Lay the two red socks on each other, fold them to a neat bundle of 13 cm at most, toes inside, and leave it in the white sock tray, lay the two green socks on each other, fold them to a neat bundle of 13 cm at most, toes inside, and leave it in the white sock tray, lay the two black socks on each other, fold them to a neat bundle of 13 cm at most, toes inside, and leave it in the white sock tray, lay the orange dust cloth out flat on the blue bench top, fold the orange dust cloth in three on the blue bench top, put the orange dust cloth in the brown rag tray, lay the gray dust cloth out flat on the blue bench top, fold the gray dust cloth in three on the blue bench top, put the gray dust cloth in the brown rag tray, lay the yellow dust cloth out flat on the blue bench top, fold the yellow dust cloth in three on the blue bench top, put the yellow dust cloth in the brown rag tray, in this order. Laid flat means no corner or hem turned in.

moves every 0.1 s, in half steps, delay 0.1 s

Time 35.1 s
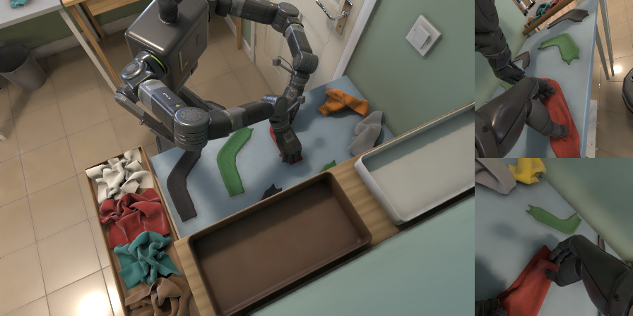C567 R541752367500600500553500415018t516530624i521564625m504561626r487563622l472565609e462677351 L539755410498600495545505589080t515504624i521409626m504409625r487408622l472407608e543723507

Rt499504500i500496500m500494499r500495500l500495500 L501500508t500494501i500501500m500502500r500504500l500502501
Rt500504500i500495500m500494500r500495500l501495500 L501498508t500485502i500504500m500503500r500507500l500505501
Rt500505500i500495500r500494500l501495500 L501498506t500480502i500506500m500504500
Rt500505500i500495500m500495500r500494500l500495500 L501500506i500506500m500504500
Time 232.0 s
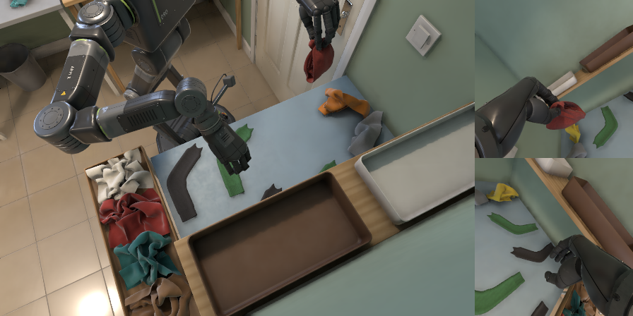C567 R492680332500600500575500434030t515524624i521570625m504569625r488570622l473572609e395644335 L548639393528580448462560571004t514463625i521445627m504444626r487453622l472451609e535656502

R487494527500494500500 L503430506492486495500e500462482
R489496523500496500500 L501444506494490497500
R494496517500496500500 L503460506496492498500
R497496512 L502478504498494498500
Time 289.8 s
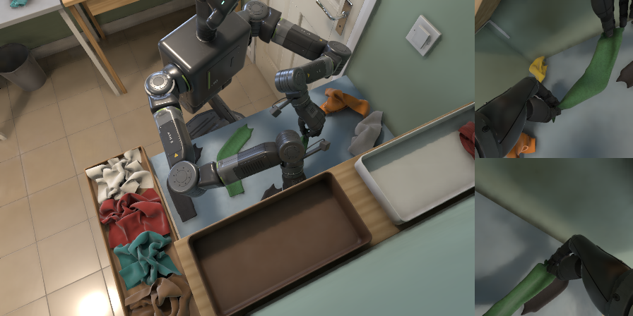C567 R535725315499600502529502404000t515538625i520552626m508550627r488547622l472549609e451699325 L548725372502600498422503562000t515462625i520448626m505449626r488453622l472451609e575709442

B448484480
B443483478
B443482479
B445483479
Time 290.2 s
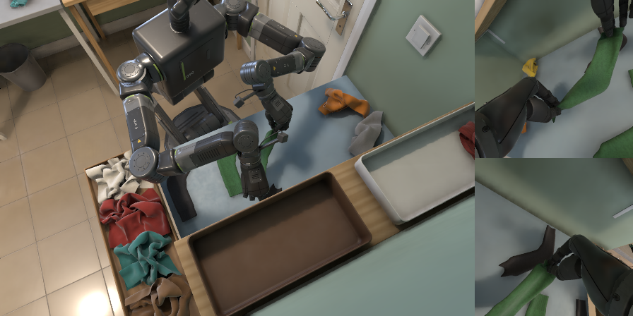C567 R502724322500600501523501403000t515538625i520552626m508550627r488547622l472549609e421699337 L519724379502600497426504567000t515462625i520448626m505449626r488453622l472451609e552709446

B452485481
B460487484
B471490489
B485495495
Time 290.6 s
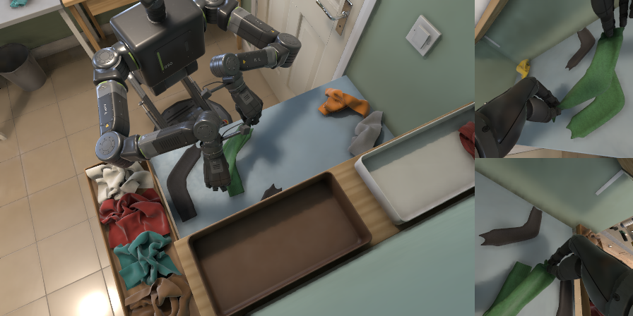C567 R479724329500600501519501402000t515538625i520552626m508550627r488547622l472549609e400700348 L499724385503600497429504571000t515462625i520448626m505449626r488453622l472451609e535709450

hold
hold
hold
hold
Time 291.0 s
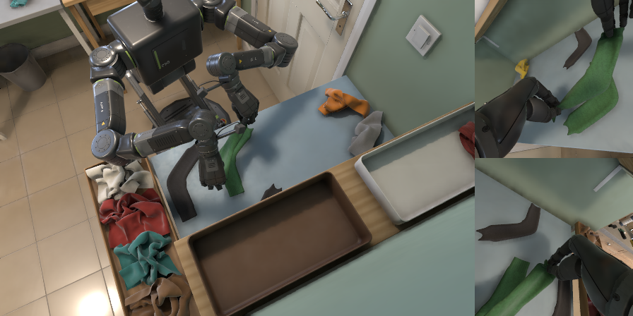C567 R479725329500600502519502402000t515538625i520552626m508550627r488547622l472549609e399700349 L499725384502600498429503571000t515462625i520448626m505449626r488453622l472451609e535709451

hold
hold
hold
hold
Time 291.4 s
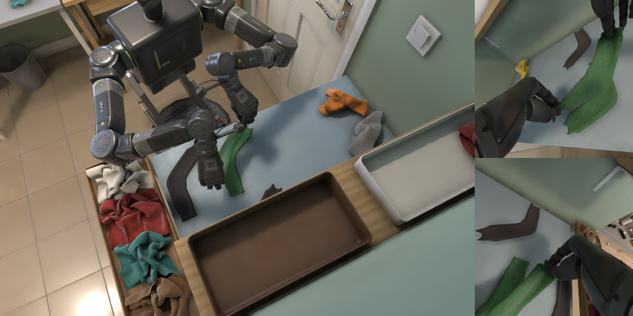C567 R479724329500600502518502402000t515538625i520552626m508550627r488547622l472549609e398699348 L498725385502600497430504571000t515462625i520448626m505449626r488453622l472451609e535709451

hold
hold
hold
R499502508500496500500 L487502513496498498500e504486502
R500508516500490500500 L473508525495494493500e506468503
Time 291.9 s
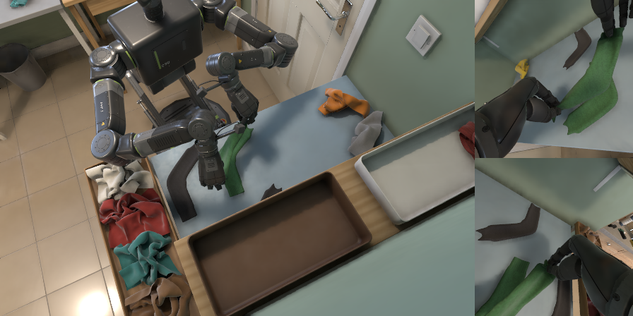C567 R479725329500600502519502402000t515538625i520552626m508550627r488547622l472549609e398700348 L498725385502600497429504571000t515462625i520448626m505449626r488453622l472451609e535708451

R502516522500484500500 L460514536493490491500e504450498
R503518525500484500500 L458518540491490491500e497440494
R506524521500486500500 L464524534493490491500e497448492
R506524517500490500500 L477524526497490494500e495464491
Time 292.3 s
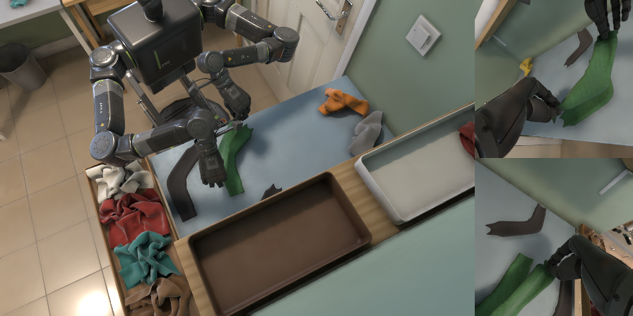C567 R479728333500600502527502404000t515538625i520552626m508550627r488547622l472549609e397701348 L492728390508599493426511567000t515462625i520448626m505449626r488453622l472451609e535701450

R509526511500494500500 L488526515498492498500e495480493
R509524507 L497524508500494500500e496490498
R510526505 L504524502500496500500e502494502
R508520501 L508520501500496500500e502494504
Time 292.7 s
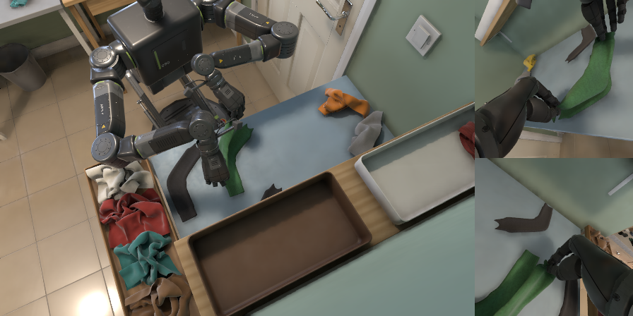C567 R481734335499600502532502405000t515538625i519552626m508550627r488547622l472549609e397705348 L489734393511599491423514562000t515462625i520448626m505449626r488453622l472451609e534695449

R506516499 L510516499e503494506
R504510498 L508512499e505490509
R502506500 L506506501e503492506
L502500502
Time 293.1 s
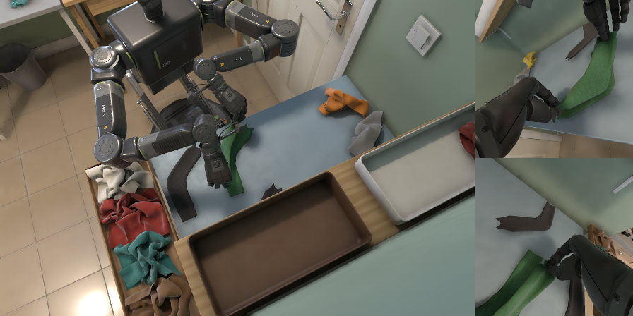C567 R482737334499600502532502405000t515538625i519552626m508550627r488547622l472549609e398706349 L491737393511599491422514561000t515462625i520448626m505449626r488453622l472451609e535693450

hold
hold
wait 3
R500502502 L500504502500498500500e498498498
R498508502 L498510502e498490498
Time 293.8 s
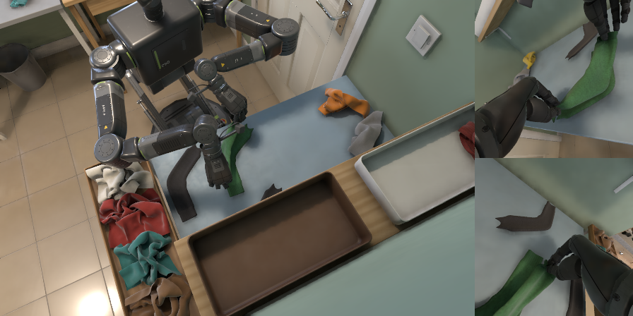C567 R482737334500600502532502405000t515538625i519552626m508550627r488547622l472549609e398706349 L491738393511599491421514560000t515462625i520448626m505449626r488453622l472451609e535693450

R498516502 L498516502502498502500e496488498
R498520502 L498518502502498502500e500492500
R502522502 L504520502502498504500e502494504
R508520501 L508520501502498504500e503494506
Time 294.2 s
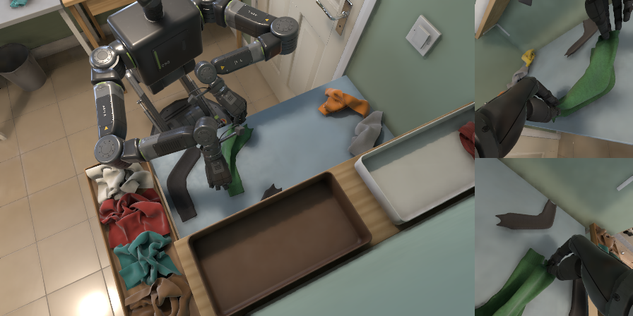C567 R482742334499600502532502405000t515538625i519552626m508550627r488547622l472549609e397708349 L491742393510599493420512559000t514462625i520448626m505449626r488453622l472451609e535691450

R514518501 L514518500502496504500e505492509
R516516500 L516516500504498502500e505494509
R514516500 L516516500504498502500e505500509
R514516500 L516516500502498502500e507506511
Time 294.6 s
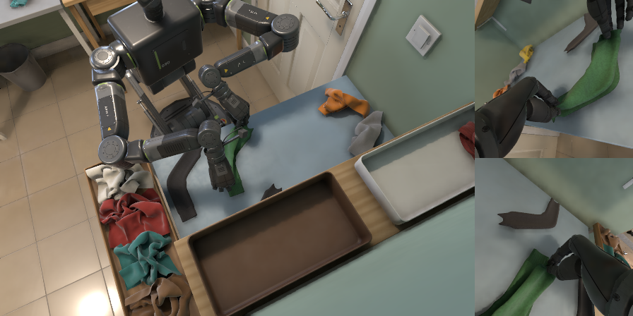C567 R485745334499600502531502405000t515538625i519552626m508550627r488547622l472549609e399710349 L494745393508600495419509558000t514462625i520449626m505449626r488453622l472451609e536690452

R516516500 L514518500502498504500
R516518500 L516518500502498504500
R514518500 L516518500502498504500
R512518499 L514516500502498504500
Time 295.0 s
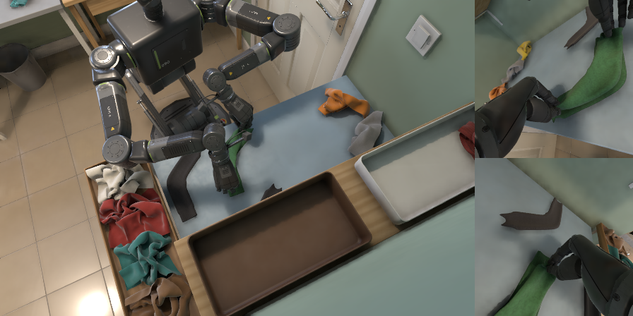C567 R488749333499600502532502405000t515538625i519552626m508550627r488547622l472549609e401711350 L497749392505600496418507557000t514462625i520449626m505449626r488453622l472451609e537692454

R510514501498500498500 L510516499
R508514501 L508516499502500502500
R506512501496500500500 L506512501
R504510500 L506508501
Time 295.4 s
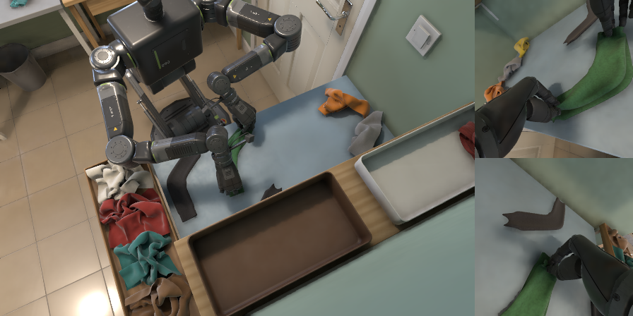C567 R490753333500600501532501405000t515538625i519552626m508550627r488547622l472549609e403713351 L499753392503600498418504557000t514462625i520449626m505449626r488453622l472451609e538695456

hold
hold
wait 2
Li498520491m499508495l500499500
R500498502t502523490i501492497m496496496r499506500l499506501 Lt503477490i500509496m499501497r499494501l499495501
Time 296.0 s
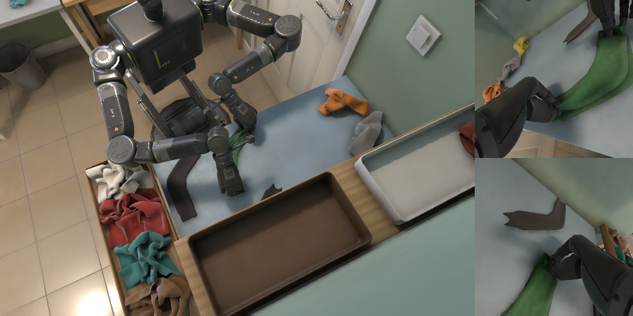C567 R491754333500600500532500405000t515538625i519552626m508550627r488547622l472549609e403713351 L500753392503600498418504557000t515462625i521449626m505449626r488453622l472451609e539695456

Rt501501497i501507500m497509499r499514501l498515501 L498500502t501500497i500492500m499487500r499479502l498484501
Rt500485500i501518500m497519499r499523500l500522500 Lt500516499i499485499m500480501r499474501l499476501
Rt500481500i500517500r500519500l501516499 Lt500522500i499482499m501484500r500484499l501482500
Rt499482500i500515499m499513499r501510499l501508499 Li499484499m500488500r501493498l502491499
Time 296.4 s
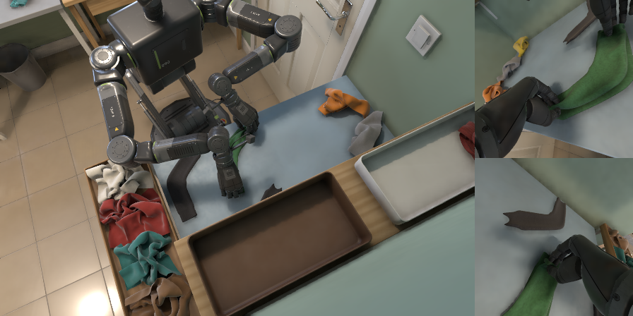C567 R491754333500600500532500405022t515529625i521566626m504565626r487568622l472569610e404713351 L500754392503600498418504557023t515473624i521435625m504432625r487430623l471430611e539695456

Rt500493499i500506499m500506499r501504499l501505499 Lt500508500i500491500r501496498l502494498
Rt500499500m500503500 Lt500501500l501496499
Lm500499500
Ri500499500
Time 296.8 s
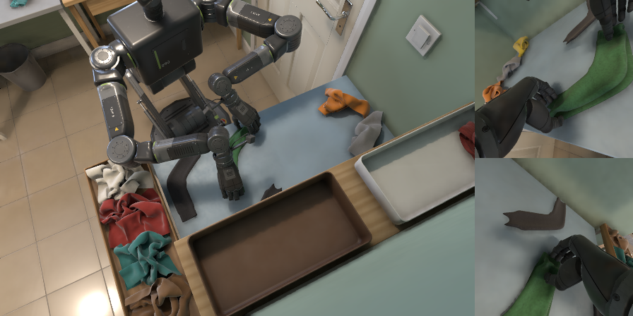C567 R491754333500600500532500405035t515522624i521572625m504571625r488571621l472573609e404713351 L500754392503600498418504557039t515480624i521426625m504427625r487426621l472425609e539695456

hold
R500498500
R500498498
R500498496
R500498496
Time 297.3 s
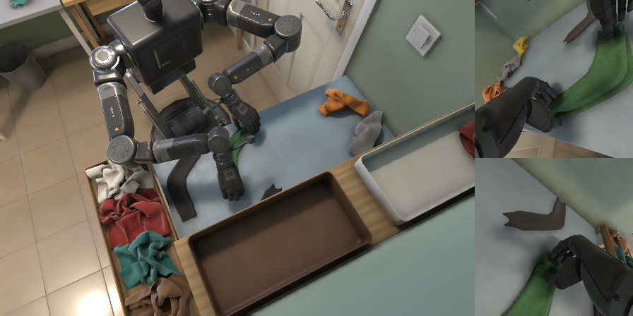C567 R491754332500600500532500405034t515522624i521571625m504572625r488572621l472574609e404713351 L500754392503600498418504557038t515480624i521426625m504427625r487426621l472424609e539695456

R500498496
R502498496
R502498496
R500498496
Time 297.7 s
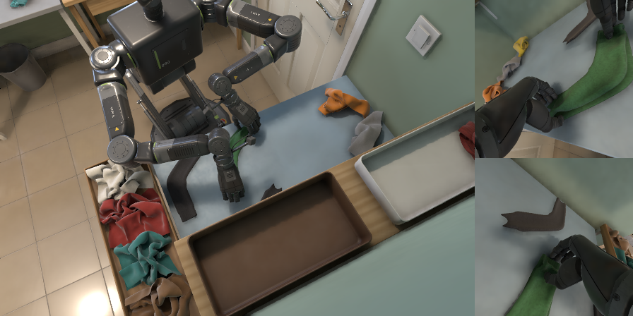C567 R491754331500600500532500405034t515522624i521571625m504572625r488572621l472574609e404713351 L500754392503600498418504557038t515480624i521426625m504427625r487426621l472424609e539695456

R500498496
R500496496
R500496496
R500496496
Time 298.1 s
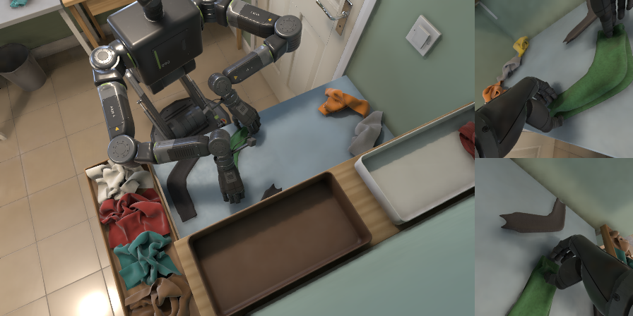C567 R492754330500600500532500405034t515522624i521571625m504572625r488572621l472574609e404713351 L500754392503600498418504557038t515480624i521426625m504427625r487426621l472424609e539695456

R500498498
hold
hold
R500490500t500502500i500498500m500498500r500498500l500498500 L500490502
R500482500t500504499i500499500r500495500l500495500 L500482502
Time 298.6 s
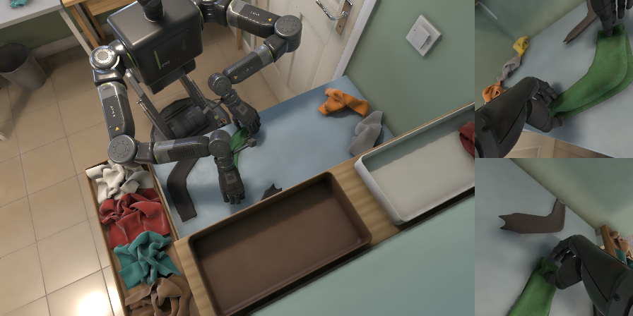C567 R492754330500600500532500405034t515522624i521571625m504572625r488572621l472574609e404713351 L500754392503600498418504557038t515480624i521426625m504427625r487426621l472424609e539695456

R498472498t500502500r500499500l500499500 L500474502500502500500
R498468498t500503500i500499500r500496500l500496500 L500472504500504500500
R496468498t500499500r500502500l500502500 L500474504500508500500
R494472499 L500480504500510500500
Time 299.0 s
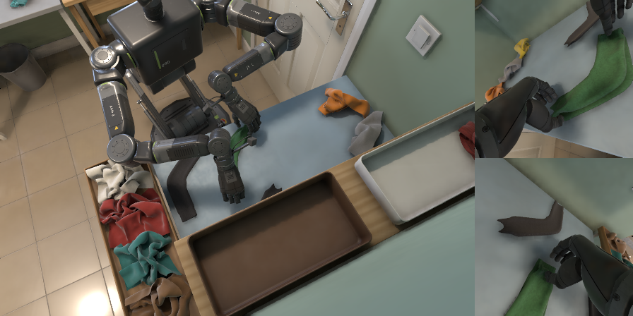C567 R492749329500600500532500405030t515525624i521570625m504570625r488569621l472571609e405711351 L500750392503600497419504558038t515480624i521426625m504427625r487426621l472424609e539693457

R488474499 L502484504500512500500
R482476498500498500500 L502486504500516500500e510486519
R476478497 L502488504500522500500
R470478497 L501490506500526500500
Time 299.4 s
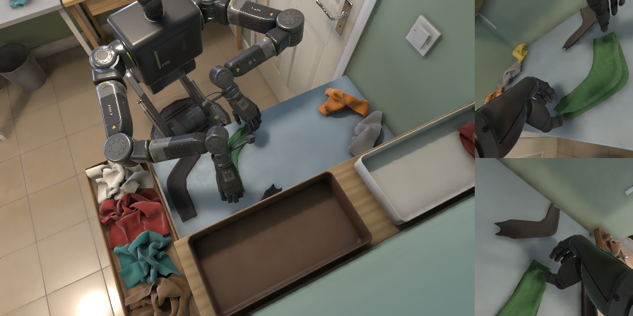C567 R489744328500600500532500405030t515524624i521569625m504570625r488570621l472572609e402708350 L500746392503600497425504566038t515480624i521426625m504427625r487426621l472424609e541690461

R464478494500498500500 L501490506498532498500
R458480494500496500500 L501490506498534498500
R456482495 L501490506498536500500
R454482495500496500500 L501490506498538500500
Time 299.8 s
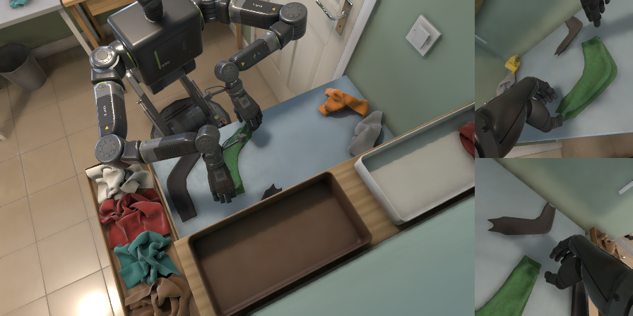C567 R482741327500600500534500406030t515524624i521569625m504570625r488570621l472572609e394707348 L500745393503600496441505581038t515480624i521426625m504427625r487426621l472424609e544690468

R450482495 L503492506498540500500e515496548
R448482494500496500500 L503494506498540500500
R448484494 L503494506498540500500
R448484494500496500500 L501496506498538500500
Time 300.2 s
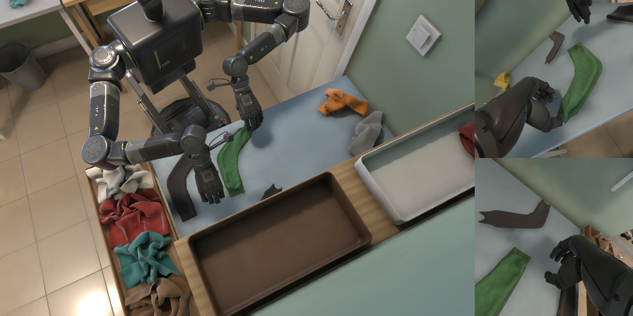C567 R474738326500600500536500407030t515524624i521569625m504570625r488570621l472572609e387706347 L501744394503600495462506592038t515480624i521426625m504427625r487426621l472424609e547690475

R450484497 L502496504498536500500
R450482497500496500500 L502498504498534500500
R450482499 L502498504498534500500
R450482499500496500500 L502498504498532502500
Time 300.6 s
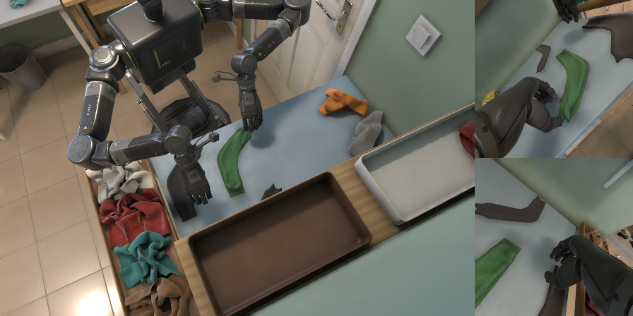C567 R464735325500600500538499408030t515524624i521569625m504570625r488570621l472572609e377705347 L501743395502600493486507599038t515480624i521426625m504427625r487426621l472424609e549691483

R449484503 L502498504498532502500
R447484504 L502500504500532500500
R443482506502498500500 L502500504500532500500
R441482506502496500500 L502500502498532500500e501494512
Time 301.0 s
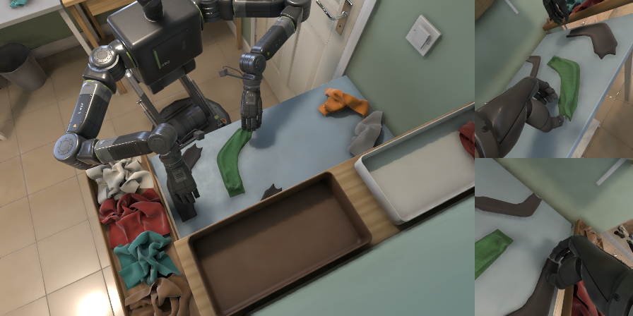C567 R454732325501600499540499408030t515524624i521569625m504570625r488570621l472572609e367704348 L502744395499600492509508599038t515480624i521426625m504427625r487426621l472424609e550692488

R441484508500496500500 L502500502498532500500
R441484510500496500500 L502500502498532500500
R438484512 L502502504500532500500
R436484511500496502500 L502504504500532502500
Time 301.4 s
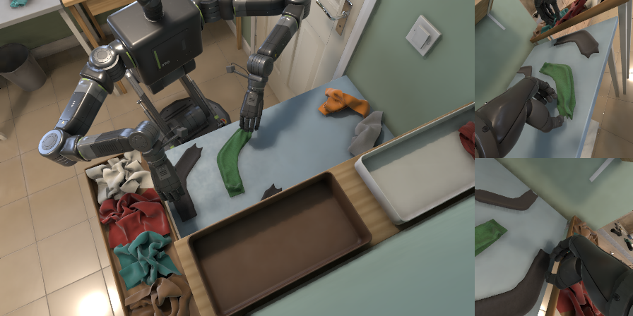C567 R441729326501600500542500409030t515524624i521569625m504570625r488570621l472572609e352702352 L502744395498600492533508594038t515480624i521426625m504427625r487426621l472424609e550692490

R438486512 L500504502500530500500
R445488510500498500500 L500502502500526500500
R457490509502498500500 L500502502500522500500
R469492507 L500502502500516500500
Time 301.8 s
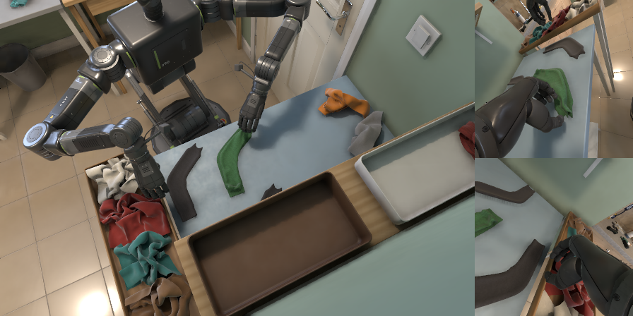C567 R429727328500600500544499410030t515524624i521569625m504570625r488570621l472572609e341701357 L502745395496600493551508586038t515480624i521426625m504427625r487426621l472424609e550694489

R483494506 L500500502
hold
hold
hold
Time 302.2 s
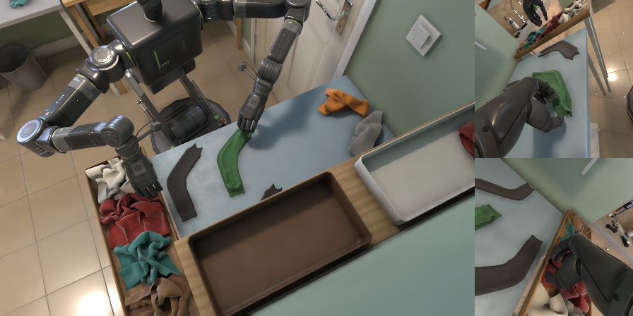C567 R426726329500600500544500410030t515524624i521569625m504570625r488570621l472572609e339700358 L502745395496600493555508583038t515480624i521426625m504427625r487426621l472424609e550695489

hold
L498506500t500503500i500497500m500497500r500497500l500497500
L494512497
L488520495
L488522495
L490524497
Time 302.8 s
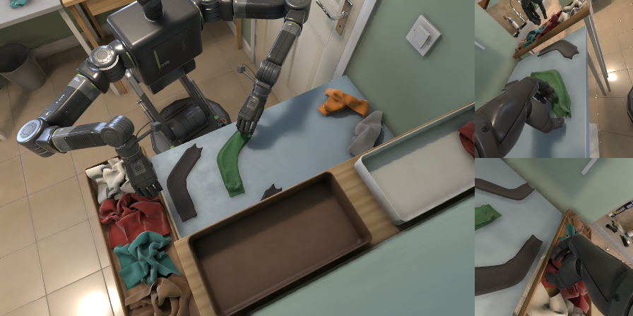C567 R426726329500600500544500410030t515524624i521569625m504570625r488570621l472572609e339700358 L501748395496600493555508583043t515482624i521424625m504424625r487423621l472422609e550695488

L494520497
L498518500
L500516502498500500500
L500514504498500502500e500502500
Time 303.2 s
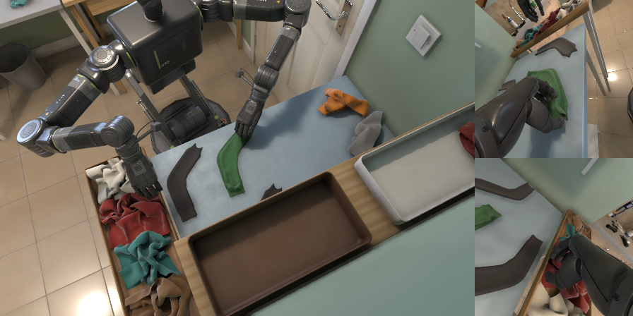C567 R426726329500600500544500410030t515524624i521569625m504570625r488570621l472572609e339700358 L500753394496600493555508583044t515483624i521423625m504424625r487423621l472421609e550698486

L500510504
L500506502
hold
L500502502
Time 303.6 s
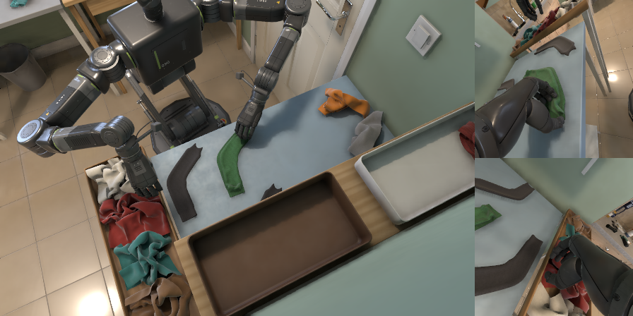C567 R426726329500600500544500410030t515524624i521569625m504570625r488570621l472572609e339700358 L500755394495600492555509583044t515483624i521423625m504424625r487423621l472421609e550698486

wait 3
Lt500495500i500505500m500505500r500504500l500504500
hold
Lt500495500i500505500m500505500r500505500l500504500
Lt500496500i500505500m500505500r500504500l500504500
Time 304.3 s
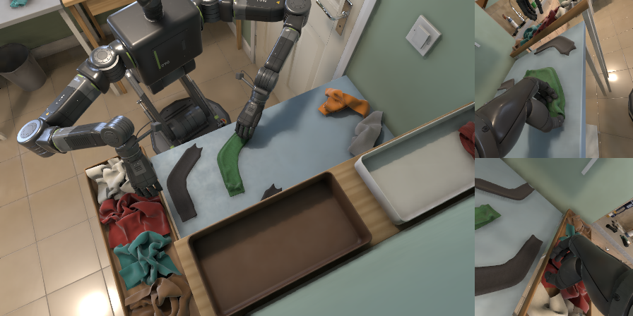C567 R426726329500600500544500410030t515524624i521569625m504570625r488570621l472572609e339701358 L500755394495600492555509583037t515479624i521427625m504428625r487426621l472425609e550698486

Lt500496500i500505500m500505500r500504500l500504500
Li500505500m500505500r500504500l500505500
Lt500496500i500505500m500505500r500504500l500505500
Lt500496500i500505500m500505500r500504500l500505500
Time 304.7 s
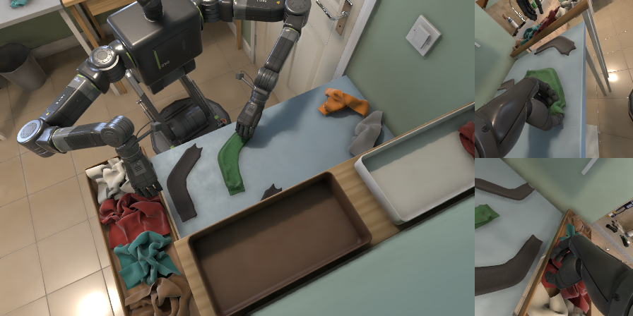C567 R426726329500600500544500410030t515524624i521569625m504570625r488570621l472572609e339701358 L500755394495600492555509583027t515475624i521433626m504434625r488432621l472431609e550698486

Lt500496500i500506500m500505500r500504500l500506500
Lt500496500i500506500m500505500r500504500l500506500
Lt500496500i500506500m500505500r500504500l500506500
R500498502 Lt500495500i500507500m500505500r500504500l500506500
